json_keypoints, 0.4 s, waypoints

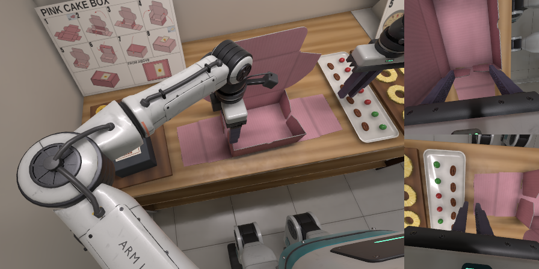R 498 -217 86, -4 2 -100, 9 100 1, 19. L 465 163 88, 0 -4 -100, -100 -2 0, 93. Base. Camera 209 248 627, 41 0 -91, -17 -98 -8
{"right": {"points": [502.7, -218.4, 205.4, 496.0, -235.7, 85.3, 499.7, -197.3, 85.8]}, "left": {"points": [465.0, 167.3, 207.6, 408.9, 161.3, 87.6, 521.5, 164.1, 87.8]}, "base": [0.0, 0.0, 0.000]}

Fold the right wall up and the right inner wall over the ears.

{"right": {"points": [497.6, -224.4, 177.6, 499.1, -247.1, 58.2, 497.3, -208.7, 57.1]}, "left": {"points": [464.3, 167.7, 202.3, 408.2, 161.9, 82.3, 521.0, 164.7, 82.5]}, "base": [0.0, -0.1, 0.000]}
